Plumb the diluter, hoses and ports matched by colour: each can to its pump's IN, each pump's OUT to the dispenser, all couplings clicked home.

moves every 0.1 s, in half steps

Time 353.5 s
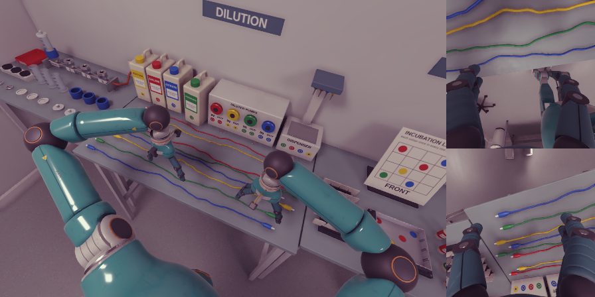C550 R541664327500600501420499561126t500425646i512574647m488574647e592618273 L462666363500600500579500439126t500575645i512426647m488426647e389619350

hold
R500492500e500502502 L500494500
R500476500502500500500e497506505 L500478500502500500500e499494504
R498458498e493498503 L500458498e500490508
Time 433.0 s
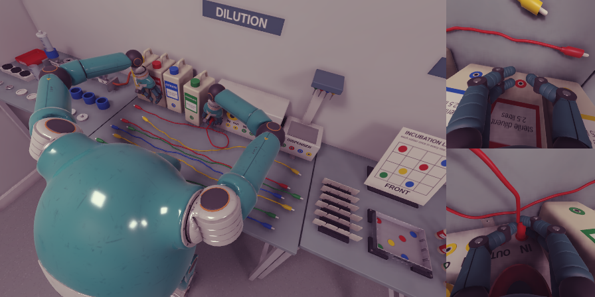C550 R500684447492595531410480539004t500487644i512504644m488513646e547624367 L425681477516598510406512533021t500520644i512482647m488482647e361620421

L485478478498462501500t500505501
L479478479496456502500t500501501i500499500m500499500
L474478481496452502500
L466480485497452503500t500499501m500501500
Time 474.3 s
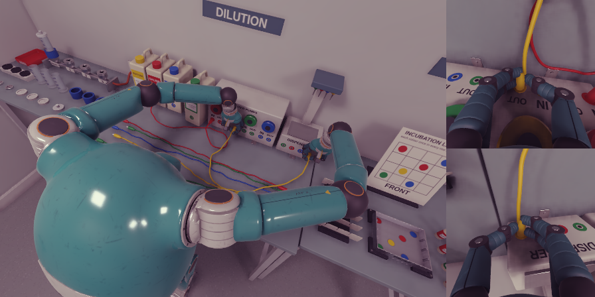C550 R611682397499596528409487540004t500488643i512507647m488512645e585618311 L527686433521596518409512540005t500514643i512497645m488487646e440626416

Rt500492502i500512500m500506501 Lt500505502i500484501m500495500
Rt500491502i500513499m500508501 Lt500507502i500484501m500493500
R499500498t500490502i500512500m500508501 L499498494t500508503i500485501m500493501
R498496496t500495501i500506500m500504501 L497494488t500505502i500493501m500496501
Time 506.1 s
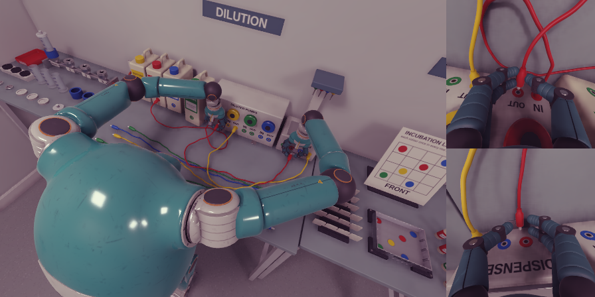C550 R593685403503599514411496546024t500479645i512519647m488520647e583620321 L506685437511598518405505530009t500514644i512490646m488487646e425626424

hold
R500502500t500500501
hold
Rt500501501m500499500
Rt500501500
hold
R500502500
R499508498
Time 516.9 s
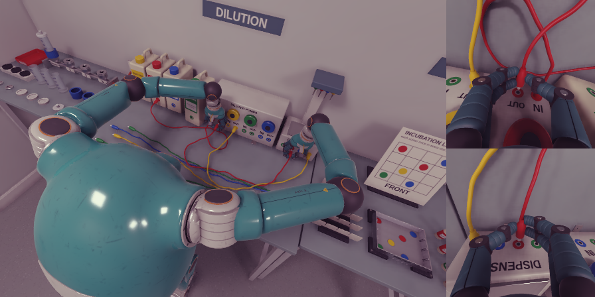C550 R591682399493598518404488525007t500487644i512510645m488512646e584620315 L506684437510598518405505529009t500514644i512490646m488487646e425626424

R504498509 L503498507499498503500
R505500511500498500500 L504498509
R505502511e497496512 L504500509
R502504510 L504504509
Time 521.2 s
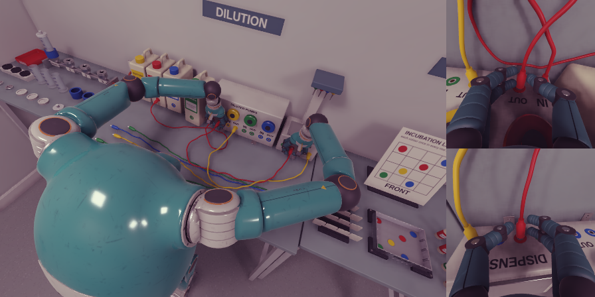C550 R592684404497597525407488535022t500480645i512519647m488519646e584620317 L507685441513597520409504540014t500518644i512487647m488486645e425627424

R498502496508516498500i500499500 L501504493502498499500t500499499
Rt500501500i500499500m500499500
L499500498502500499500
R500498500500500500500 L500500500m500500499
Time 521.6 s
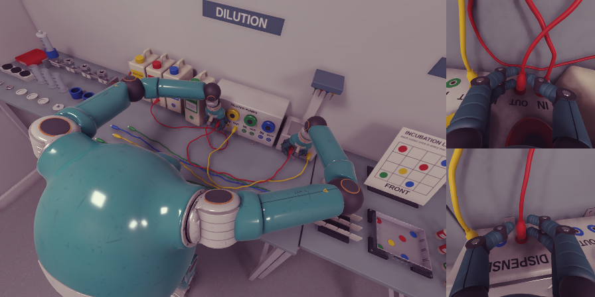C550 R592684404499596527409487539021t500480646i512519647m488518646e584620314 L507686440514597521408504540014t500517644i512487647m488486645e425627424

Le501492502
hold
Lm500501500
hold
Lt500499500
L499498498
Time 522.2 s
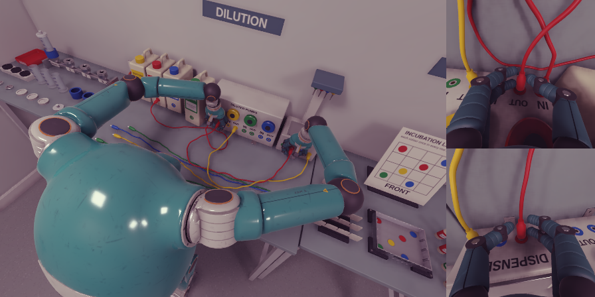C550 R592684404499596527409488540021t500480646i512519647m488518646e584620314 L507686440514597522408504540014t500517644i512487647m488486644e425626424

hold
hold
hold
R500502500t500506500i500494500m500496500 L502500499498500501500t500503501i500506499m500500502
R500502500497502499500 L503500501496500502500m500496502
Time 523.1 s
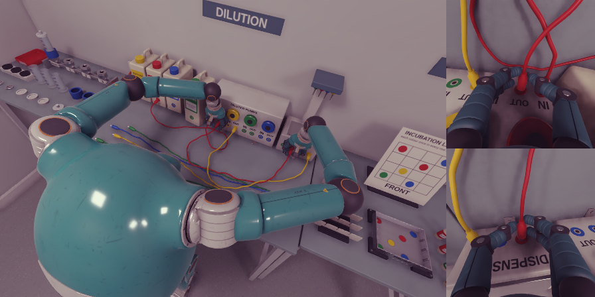C550 R592684404500596527409488540010t500486646i512511647m488516647e584620314 L507686440514597521408504540013t500520645i512495646m488483646e425626424

Ri500493499m500500499 L501500502t500501501i500504501m500504501
R503500501i500493500 Lt500496499i500503499m500501500
R505498502i500493499 L502498504t500477489i500517491m500516493
R504496505t500501500i500492499 L503498505t500459473i500530479m500530483
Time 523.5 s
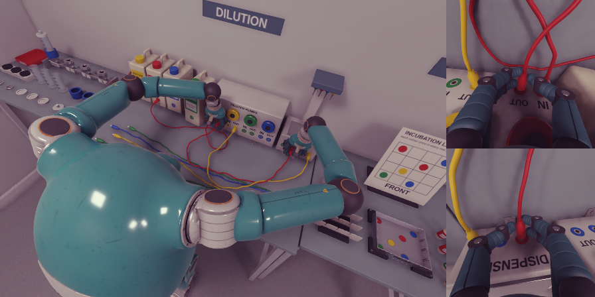C550 R592684404500596527409488540011t500484646i512508648m488516646e584620314 L507686440513597521408504540007t500517645i512497646m488489645e425626424

R507496510t500509496i500490495m500494498 L505498511t500457468i500533476m500533480
R508496516t500527485i500476486m500479491 L506498517t500459469
R511496524t500541471i500465475m500468482 L505500526t500460470i500531478
R513496527t500542467i500463473m500465479 L506500532t500461471
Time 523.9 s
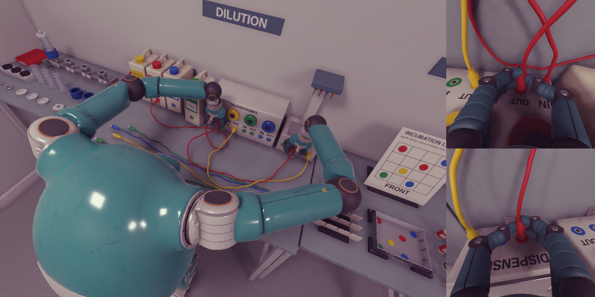C550 R593684404499597526409488540004t500487644i512503645m488514646e584621316 L508685440513597520408504540003t500514643i512499644m488489645e426626424

R512496532t500541468i500466476 L508500536
R514496535t500540469i500469478m500465480 L508500541
R512496536 L507500539
hold
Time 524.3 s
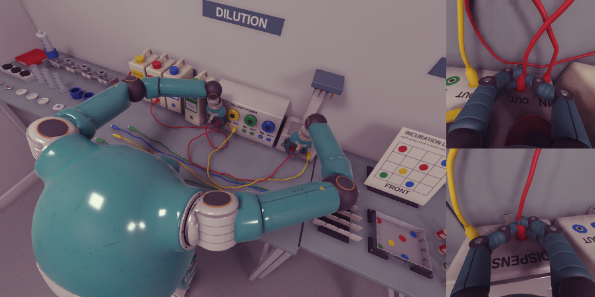C550 R593684406499597525409489540001t500488643i512500644m488514645e583621318 L508686442513597519409504541003t500514643i512499644m488489645e427627423

R512496530 L508500536
hold
hold
R507498519 L504498522
R502498510 L503498512
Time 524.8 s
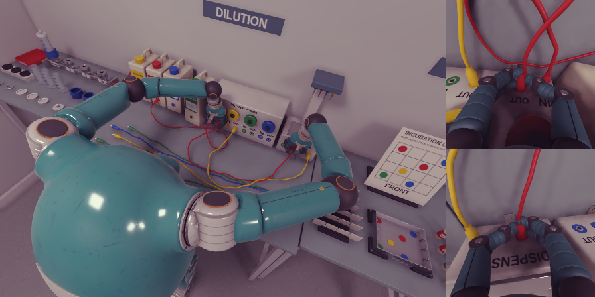C550 R593684406500597526409489540001t500488643i512500644m488514645e584621318 L508686441513597520409504541003t500514643i512499644m488489645e426627423

R501498502 L501498502
R498500496 L500498496
R498500496 L499498494
R498500496
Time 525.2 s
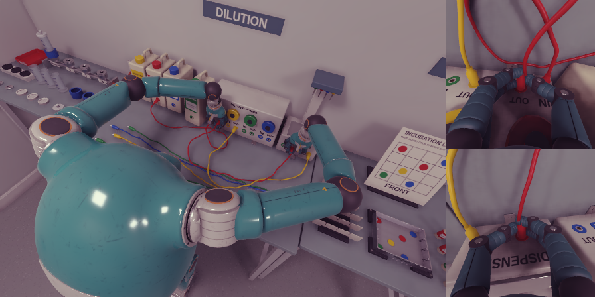C550 R593684405500596527409489540001t500488643i512500644m488514646e584621315 L508686441514597521408504540003t500514643i512499644m488489645e425626424

Rt500536474i500473482m500469483 L499498494
Rt500532479i500478486m500473486
Rt500535476i500476484m500470484
Rt500538472i500472481m500467481
Rt500539470i500472479m500466480 Lt500461472i500530479m500532481
Rt500530480i500482487m500474486 L500496496t500469481i500520487m500524487
R498498496t500510495i500503498m500491496 Lt500489496i500499498m500507497
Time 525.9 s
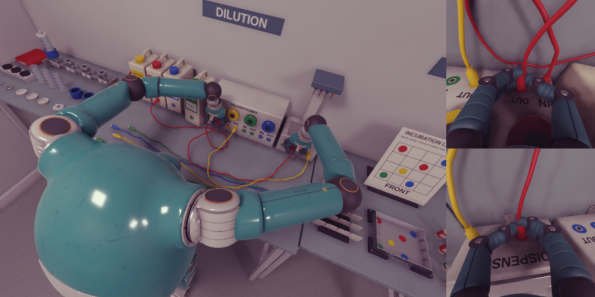C550 R593684405500596528409488540001t500488643i512499643m488514646e584621315 L508686441514597521408504540003t500514643i512499644m488489645e425627424

R499498498t500493502i500519503m500504501 L501498497t500505502i500483502m500493501
Rt500490502i500520503m500505501 L500498496t500506502i500483502m500492502
R497498495t500489503i500519503m500505501 L498496492t500507502i500484502m500491502
R497494493t500494501i500511501 L496494486t500505501i500493501m500495501
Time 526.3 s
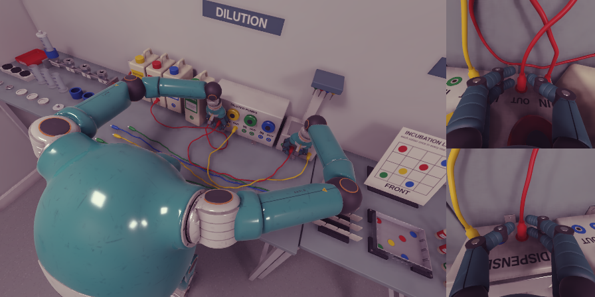C550 R593683405500596527409488540021t500480645i512518646m488519646e584621315 L508685440514597521408504540021t500520645i512481646m488481647e425626424

R495490489500504500500t500499500i500502500m500501500 L489486476500496500500t500501500i500499500m500499500
R492482484498510501500i500498500e503480483 L481478463498490501500
R490474474498522501500t500501500e504472476 L462466447497478499500
R488470464496534502500 L440460437497466499500
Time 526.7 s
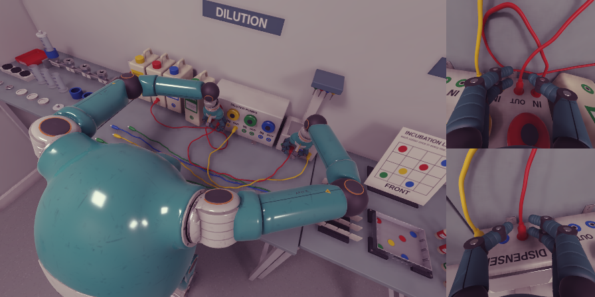C550 R591680401502596527413488548024t500479645i512521647m488520647e585617311 L503680432512597521405505532024t500521645i512480647m488480647e422625425

R488470455496542502500 L414464452496458500500e440482517
R490472450496546502500 L396476471494454501500e423486515
R491478447495548504500 L387488493493450499500e412494514
R493486446495548504500 L387498508495450498500
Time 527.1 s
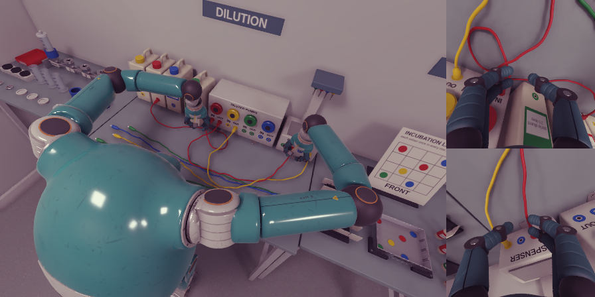C550 R589674390508597523434488574024t500479645i512520647m488520647e585611303 L482674425506597522400507499024t500521645i512480647m488480647e406622429

R495492447495550503500 L389502516494450501500
R498490448496550502500 L391498517496450500500
R497496446495548503500 L391500517496452500500
R499498445495548503500 L391500517496452500500
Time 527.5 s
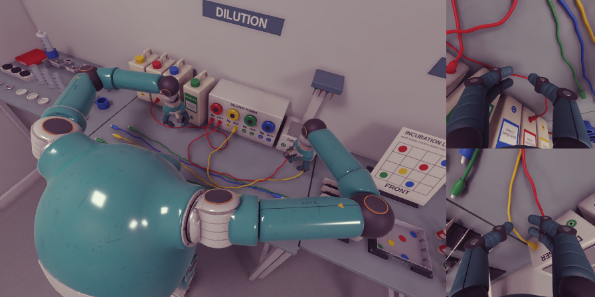C550 R589673379513598515465490593024t500479645i512520647m488520647e585607296 L458675429500598520407507463024t500521645i512480647m488480647e385622428

R500500447495550503500 L392500519496450500500
R500500447497550503500 L391500517496452500500
R499504445497548503500 L388500519495452498500
R500510443495548503500 L385500518495452498500
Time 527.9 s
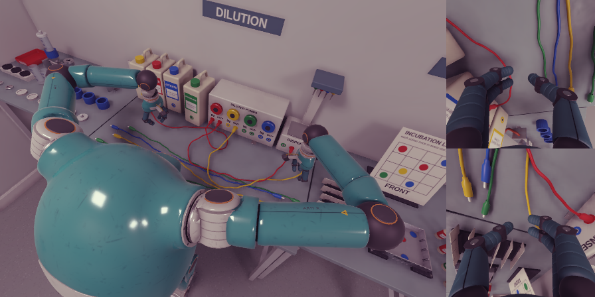C550 R589673367515599508501492600024t500479645i512520647m488520647e584604288 L434675432494599516427507432024t500521645i512480647m488480647e363619422

R499522445495548503500 L381504520496452500500e403462443
R500530452495546503500 L381512520496454500500e409456436
R501536464496536502500 L397528516497464499500
R499540478498524501500 L424546513498478501500
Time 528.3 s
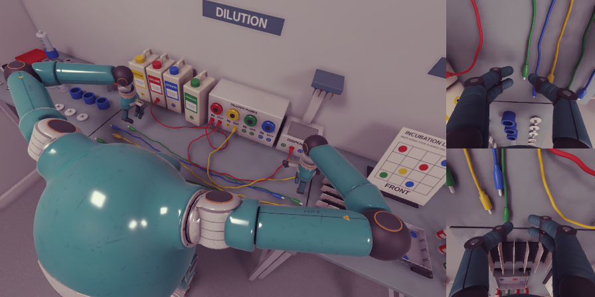C550 R588679356514599499533496594024t500479645i512520647m488520647e583603284 L410678436491599510453505412024t500521645i512480647m488480647e344611409

R499534489498512501500 L456548509498488501500
R499524498 L482542504
R501514502 L496528502
R501508502 L502514499
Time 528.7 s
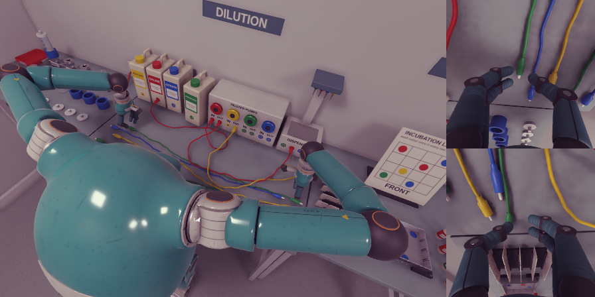C550 R588685355514599498538497592024t500479645i512520647m488520647e584605285 L404686437490599509458504409024t500521645i512480647m488480647e341613406

L500506500
hold
hold
hold
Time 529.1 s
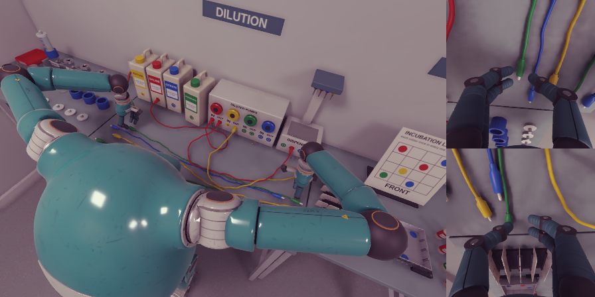C550 R588685355514599498538497592024t500479645i512520647m488520647e584605285 L404687437490599509458504410024t500521645i512480647m488480647e341613407

R500484500
R500466500
R500462500
R500468500
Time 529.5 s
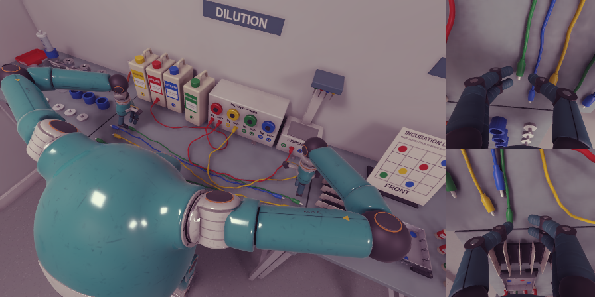C550 R588679355514599498538497592024t500479645i512520647m488520647e583603284 L404687437490599509458504410024t500521645i512480647m488480647e341613406

R500476500
R500486500
R500494500
hold
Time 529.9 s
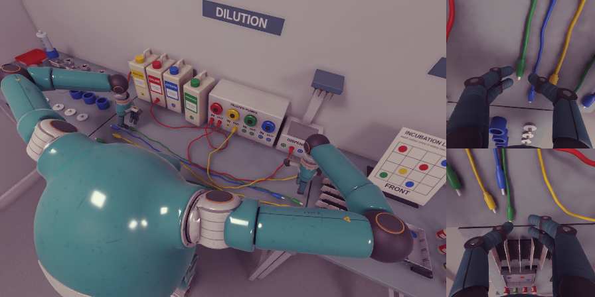C550 R588676355514599498538497592024t500479645i512520647m488520647e583602283 L404687437490599509458504410024t500521645i512480647m488480647e341613406

hold
hold
R499502487500504500500 L503504501500506500500
R497504475503510501500 L504506500503512501500
R497508470503512501500 L504508498503516501500
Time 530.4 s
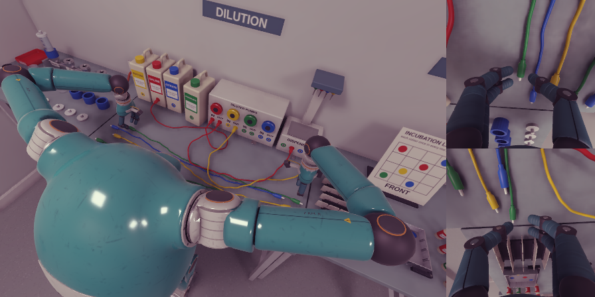C550 R588677353513599498541496591024t500479645i512520647m488520647e582601281 L404688437490599510454504411024t500521645i512480647m488480647e341614407

R497514475500512500500 L502510499500516500500
R498526486500508500500 L502512499500512500500
R500532496 L501510502
R500536500 L500510500500502500500
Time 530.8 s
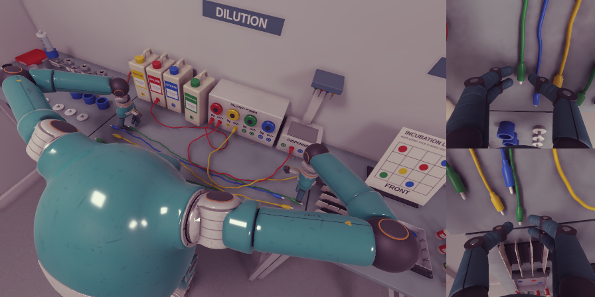C550 R588682349513599498547496588024t500479645i512520647m488520647e582600279 L405690437491599511446505416024t500521645i512480647m488480647e341615407

R500536500 L500510500
R499532498 L500510500
R500526500 L500508500
R500520500 L500506500
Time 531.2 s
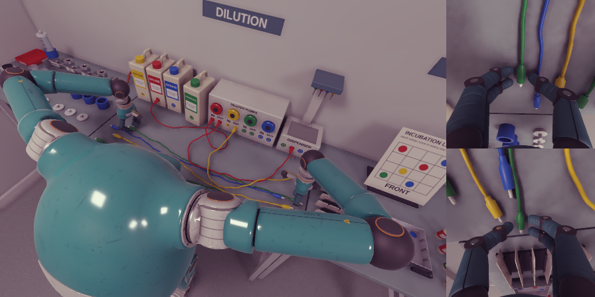C550 R588689349513599498546496588024t500479645i512520647m488520647e583603281 L405692437491599511446504416024t500521645i512480647m488480647e341616407

R500516500 L500504500
hold
L500502500
R500500500
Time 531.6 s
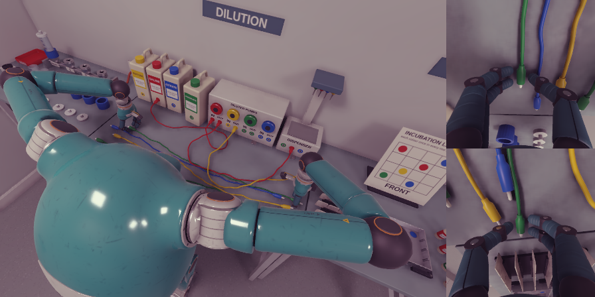C550 R588691349513599498546496588024t500479645i512520647m488520647e583604281 L405693437491599511446504416024t500521645i512480647m488480647e341616407

L500500500
hold
L500500500
R500504500 L500504500
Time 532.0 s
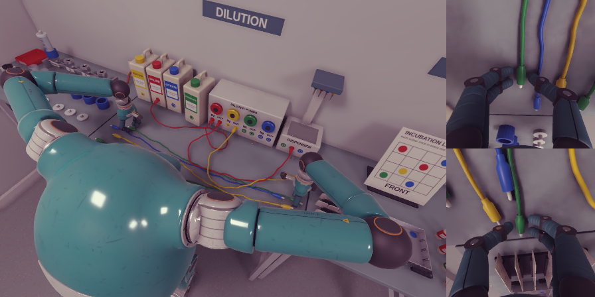C550 R588691349513599498546496588024t500479645i512520647m488520647e583604281 L405693437491599511446504416024t500521645i512480647m488480647e341616407

R500508500 L500508500
R500508500 L500508500
R500504500
hold
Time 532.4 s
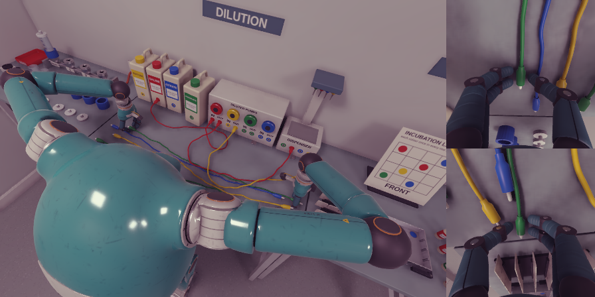C550 R588692349513599498547496588024t500479645i512520647m488520647e583605282 L405693437491599511446504416023t500521645i512480647m488480647e341616407

hold
R500504500t500505500i500495500m500495500 L502506499t500496501i500505500m500505500
hold
Rt500505500i500495500m500495500 Li500505500m500505500
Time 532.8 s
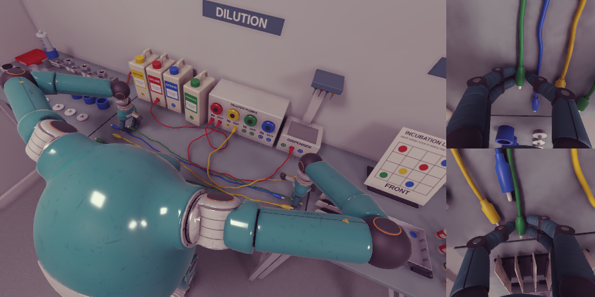C550 R588692349513599498547495588016t500483645i512517647m488516647e583605282 L404693436491599510446504416017t500518646i512484647m488484647e341616407

Rt500505500i500495500m500495500 Lt500495500i500505500m500505500
Rt500505500i500495500m500495500 L503508503t500495500i500505500m500505500
Rt500500499i500495500m500499500 Lt500495500i500505500m500506500
R502506499t500506497i500495498m500495498 Lt500494498i500505498m500505498
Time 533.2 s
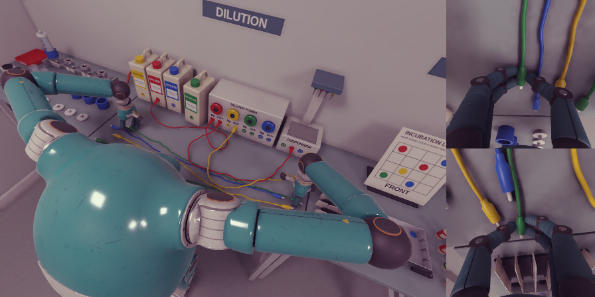C550 R588692349513599498547495588013t500484646i512515647m488514647e583605282 L405693436491599510446504416012t500517646i512487647m488488647e342617407

Rt500519491i500486494m500485494 Lt500482492i500514494m500513494
Rt500530484i500478490m500477489 Lt500471484i500522489m500522489
R500504500t500531481i500476488m500475487 Lt500468481i500525487m500524487
R500500500t500530482 L500502500m500524487
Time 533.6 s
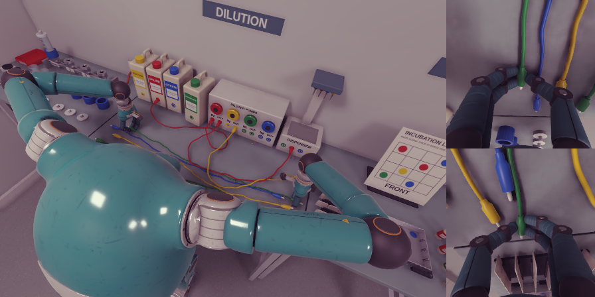C550 R588692349513599498547496588008t500488644i512514646m488513646e583605282 L405694437491599511446504416008t500514645i512488646m488489646e342617407

R501494502t500528483m500476488 L503496501
R500478504 L503480503
R501464511t500525486i500478490m500477489 L507464506
R503458516t500520490i500483493m500482492 L511458510
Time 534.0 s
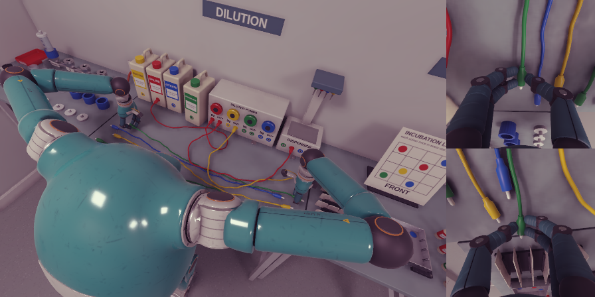C550 R588687350513599498546496588008t500488644i512514646m488513646e583603281 L406688437491599511446505416008t500514645i512488646m488489646e342615407

R504462522 L514462516
R503478516 L509476511
R501492506 L504492505
hold
